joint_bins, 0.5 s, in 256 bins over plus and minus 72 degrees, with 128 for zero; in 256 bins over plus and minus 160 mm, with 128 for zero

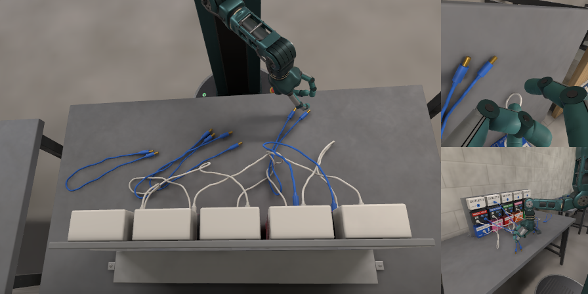R joints -38 -10 104 5 -97 -25, 293 241 861, 22 61 -76, 40 66 64, 34, tips 0 29 106, 20 12 153, -20 12 152. Torso joints 805. Base. Camera 769 67 1799, -33 -10 -94, 1 99 -11

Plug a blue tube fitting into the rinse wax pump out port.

144 138 113 123 132 57 59 128 128 128 128 128 128 128 128 128 128 128 128 128
